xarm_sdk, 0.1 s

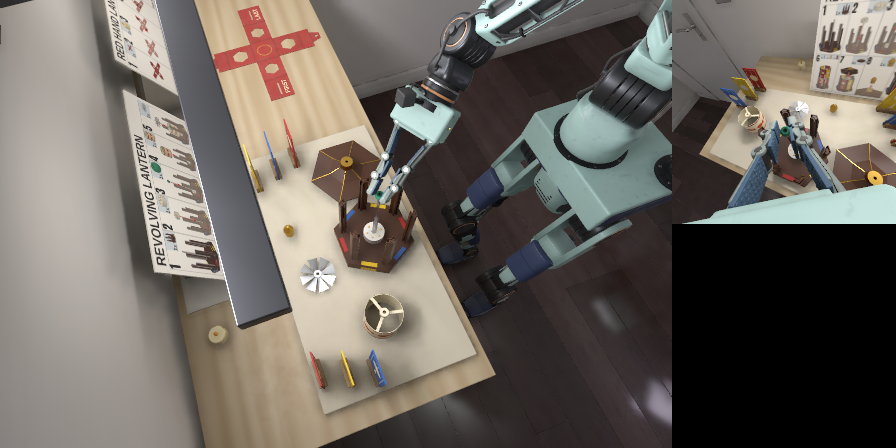R 501 -18 237, 62 37 -69, 51 -86 0, 17. Base. Camera 692 307 893, -12 -40 -91, -94 34 -3
arm.set_servo_cartesian([501.1, -18.4, 237.5, -179.6, -46.5, 30.2])
arm.set_gripper_position(102)
base.move(0.0, 0.0, 0.0)

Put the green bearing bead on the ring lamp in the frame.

arm.set_servo_cartesian([501.1, -18.4, 224.5, -179.7, -46.5, 30.1])
arm.set_gripper_position(61)
base.move(0.1, 0.0, 0.0)
